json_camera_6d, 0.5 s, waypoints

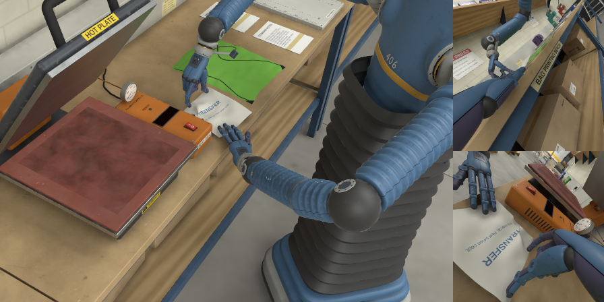R -97 -188 2077, 0 72 70, -58 56 -58, 53, tips 15 -5 142, 15 91 142, 6 34 80, -9 32 71. L 29 41 1977, -23 36 90, 22 92 -31, 31, tips 62 -120 84, 27 -161 111, 4 -172 117, -18 -163 112. Camera 2157, 11 -73 -68
{"right": {"position": [-0.097, -0.188, 2.077], "rotation": [0.812, 0.411, -0.415, -0.584, 0.565, -0.583], "gripper": 0.053, "thumb": [0.015, -0.005, 0.142], "index": [0.015, 0.091, 0.142], "middle": [0.006, 0.034, 0.080], "ring": [-0.009, 0.032, 0.071]}, "left": {"position": [0.029, 0.041, 1.977], "rotation": [0.948, -0.126, 0.294, 0.220, 0.924, -0.312], "gripper": 0.031, "thumb": [0.062, -0.120, 0.084], "index": [0.027, -0.161, 0.111], "middle": [0.004, -0.172, 0.117], "ring": [-0.018, -0.163, 0.112]}}

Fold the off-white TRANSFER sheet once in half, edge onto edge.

{"right": {"position": [-0.096, -0.183, 2.086], "rotation": [0.821, 0.402, -0.405, -0.568, 0.505, -0.649], "gripper": 0.069, "thumb": [0.015, -0.013, 0.141], "index": [0.016, 0.105, 0.142], "middle": [0.006, 0.034, 0.080], "ring": [-0.009, 0.032, 0.071]}, "left": {"position": [0.030, 0.045, 1.981], "rotation": [0.948, -0.133, 0.290, 0.234, 0.907, -0.351], "gripper": 0.017, "thumb": [0.062, -0.120, 0.084], "index": [0.027, -0.160, 0.111], "middle": [0.004, -0.155, 0.133], "ring": [-0.018, -0.162, 0.113]}}
